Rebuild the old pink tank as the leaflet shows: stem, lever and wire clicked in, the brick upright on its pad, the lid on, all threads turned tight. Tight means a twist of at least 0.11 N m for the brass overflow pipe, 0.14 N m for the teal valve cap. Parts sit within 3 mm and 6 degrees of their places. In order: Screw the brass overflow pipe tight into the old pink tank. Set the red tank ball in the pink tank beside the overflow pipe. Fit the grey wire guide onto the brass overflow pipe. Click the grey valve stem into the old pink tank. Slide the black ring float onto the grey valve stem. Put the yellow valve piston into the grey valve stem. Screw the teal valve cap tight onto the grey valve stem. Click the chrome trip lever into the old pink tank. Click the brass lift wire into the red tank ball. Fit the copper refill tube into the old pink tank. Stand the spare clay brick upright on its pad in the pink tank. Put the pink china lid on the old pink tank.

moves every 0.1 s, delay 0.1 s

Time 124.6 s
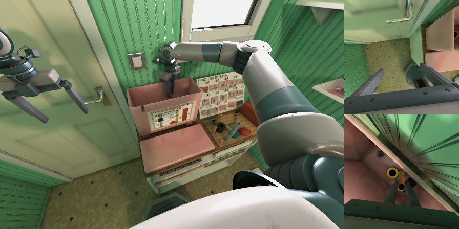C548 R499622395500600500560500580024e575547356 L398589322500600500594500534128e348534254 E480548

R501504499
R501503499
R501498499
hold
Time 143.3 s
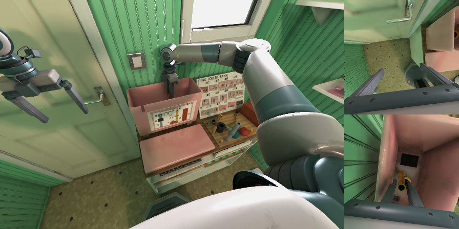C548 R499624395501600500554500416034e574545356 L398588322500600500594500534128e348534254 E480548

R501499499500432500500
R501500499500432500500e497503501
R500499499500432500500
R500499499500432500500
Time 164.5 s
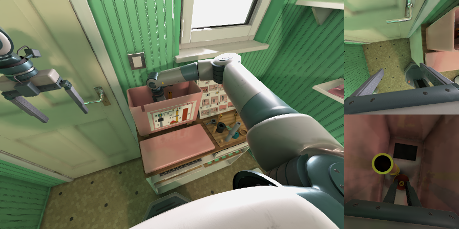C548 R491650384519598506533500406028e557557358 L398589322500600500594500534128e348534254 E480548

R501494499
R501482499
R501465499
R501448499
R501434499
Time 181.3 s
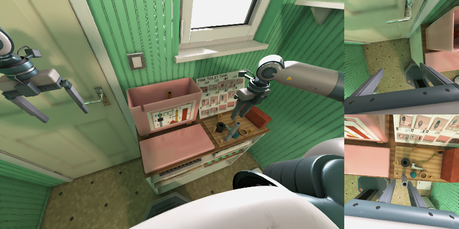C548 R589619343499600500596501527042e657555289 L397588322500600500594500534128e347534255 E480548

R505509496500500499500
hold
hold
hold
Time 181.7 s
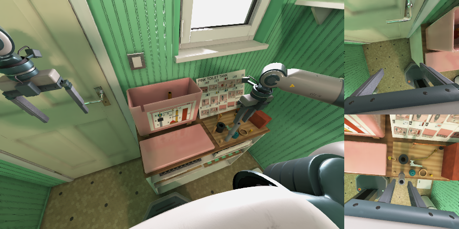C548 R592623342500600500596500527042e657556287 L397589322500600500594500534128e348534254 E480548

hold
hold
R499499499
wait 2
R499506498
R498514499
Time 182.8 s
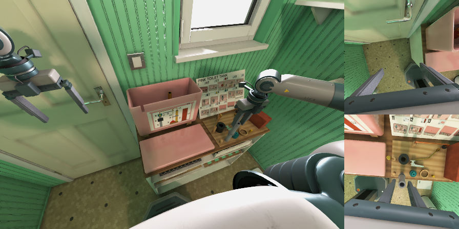C548 R591631342500600500596500527042e657556288 L397588322500600500594500534128e348534254 E480548

R500511499
R499505499
hold
R499499499500500500460
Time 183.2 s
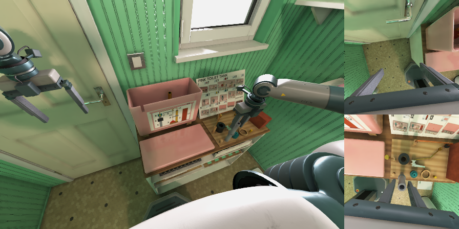C548 R591634342500600500596500527042e657556289 L397588322500600500594500534128e347534254 E480548

R500499499500500500460
R500499499500500500469
hold
R500497498
R500490498
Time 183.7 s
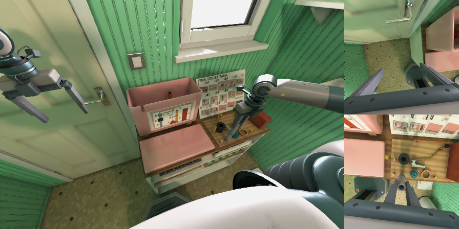C548 R591634342500600500596500527025e657556289 L397588322500600500594500534128e348534255 E480548

R500480499
R499470499
R499464499
R499466499
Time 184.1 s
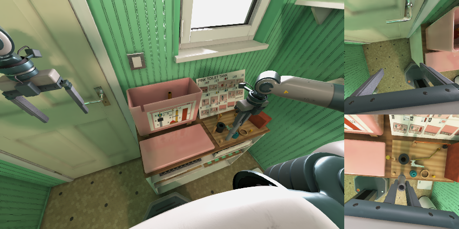C548 R591627342500600500596500527025e657555288 L397588322500600500594500534128e347534254 E480548

R500474499
R500484499
hold
hold
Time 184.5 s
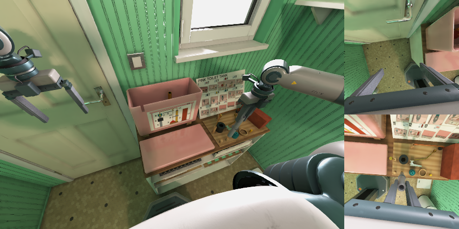C548 R591619342500600500596500527025e657555288 L397588322500600500594500534128e348534255 E480548

hold
R499488498
R498474499
R494456500
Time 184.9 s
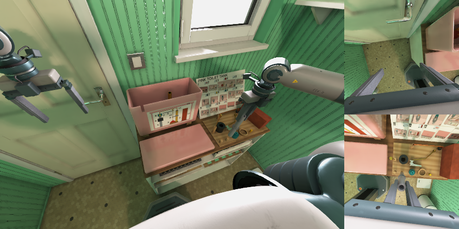C548 R591616342500600500596500527025e657555288 L397588322500600500594500534128e347534254 E480548

R489443502
R480435505500501500500
R470432508e479478543
R458436510e471468552
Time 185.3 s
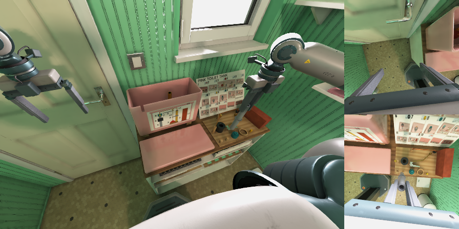C548 R585596344499600500597501526025e653551297 L397588322500600500594500534128e347534255 E480548

R449442513e464463557
R441452515500501499500e457461559
R434460517500501500500e451462558
R430468518e446463555
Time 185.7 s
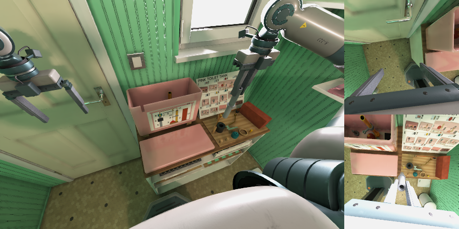C548 R567578349500600500597500525025e640538317 L397589322500600500594500534128e348534254 E480548

R427473519e443466551
R427476519e439468547
R427477520501501501500e436471543
R427477520e434472538
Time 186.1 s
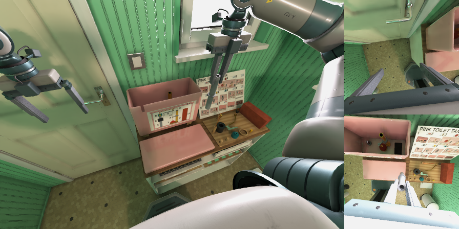C548 R542569356500600499597500525025e619526333 L397588322500600500594500534128e348534254 E480548

R426477520e433474533
R426477520e430475529
R427477520501501501500e428478525
R427477520e427479520
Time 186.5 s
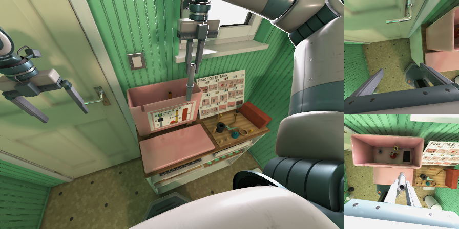C548 R516561364500600499597500524025e596517344 L397589322500600500594500534128e348534254 E480548

R428478519e426472511
R428478520e425471505
R428479520e422476502
R427483521501501501500e419487502
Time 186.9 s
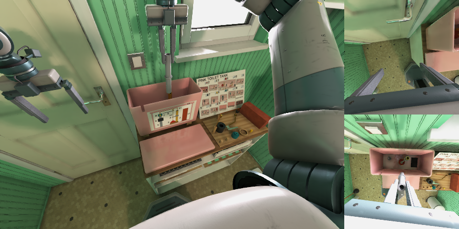C548 R491554371500600499597500523025e570507347 L398588322500600500594500534128e348534254 E480548

R427491521e418496501
R432507520e424506501
R440523518
R455543515502501501500
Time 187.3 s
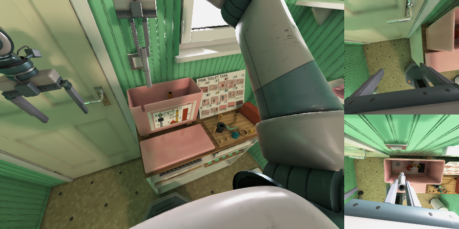C548 R466555377500600499598500522025e544507347 L398589322500600500594500534128e348534254 E480548

R469559511
R484571507501501501500
R494576503
R500578501500501501500
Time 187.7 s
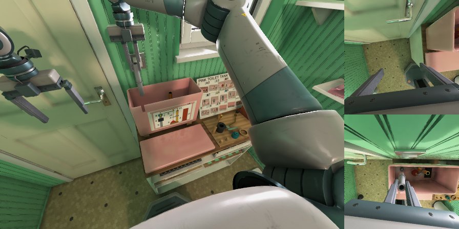C548 R457577380500600500598500521025e538519351 L398589322500600500594500534128e348534254 E480548

R502577500
R502571499500501500500
R502563499
R501548499
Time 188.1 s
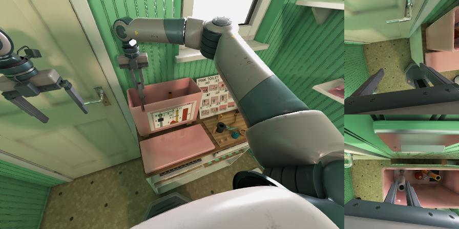C548 R457603381500600500598500520025e539533355 L398589322500600500594500534128e348534254 E480548

R501534498
R502518499
hold
hold
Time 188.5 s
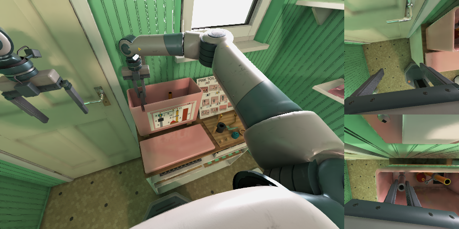C548 R457612381499600500598501520025e540538356 L398589322500600500594500534128e348534254 E480548

hold
R501499499
hold
R502499499
R503499499
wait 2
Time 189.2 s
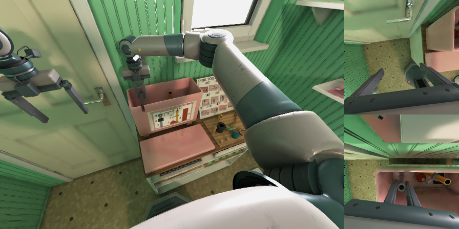C548 R458612381499600500598501520025e540538356 L398589322500600500594500534128e348534254 E480548

hold
hold
R502501500
R502504500
R502506500500500501500
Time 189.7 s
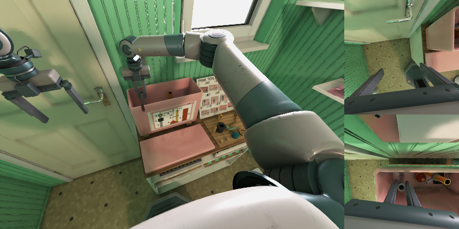C548 R458613381499600500598501520025e540539356 L398589322500600500594500534128e348534254 E480548

R502506500
R502505499
R502505499
R501505499
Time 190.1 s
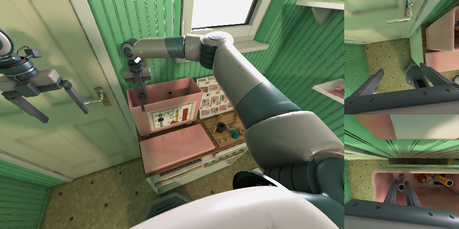C548 R458615381499600500598501520025e541540356 L398589322500600500594500534128e348534254 E480548

R501505499
R501505499
R501506499
R501506499
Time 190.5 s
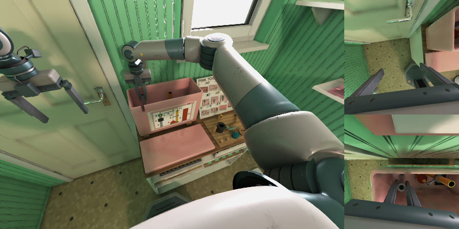C548 R458617381499600500598501520025e540541356 L398589322500600500594500534128e348534254 E480548

R501506499
R502505499
R502505499
R502505499
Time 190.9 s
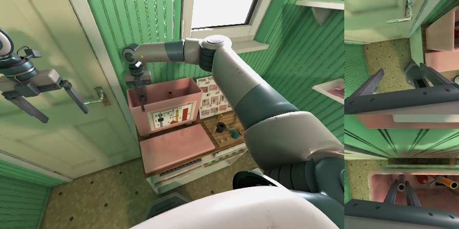C548 R458620381499600500598501520025e540543356 L398589322500600500594500534128e348534254 E480548

R501506499
R501506500
R501506500
R502505500
